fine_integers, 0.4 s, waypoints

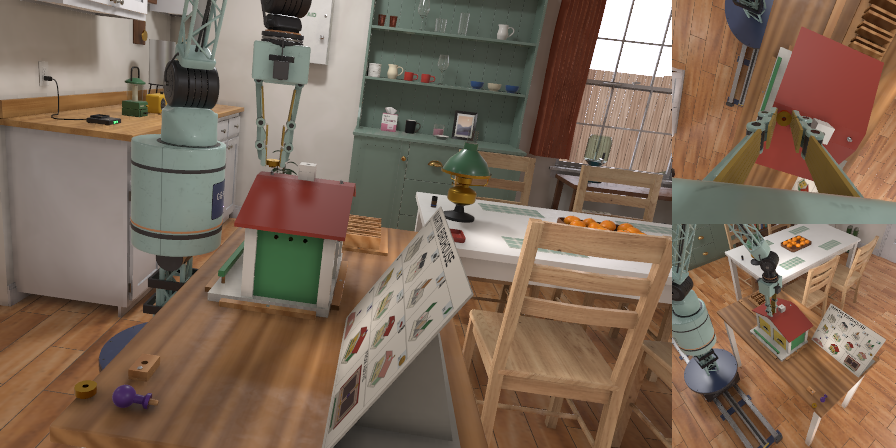R 387 -478 290, 0 1 -100, 98 20 0, 28. Base. Camera 597 -1664 496, -4 96 -28, 99 8 11
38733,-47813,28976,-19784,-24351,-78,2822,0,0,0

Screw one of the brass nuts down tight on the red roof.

38846,-48112,27859,-19834,-24393,-11,2055,1,6,0
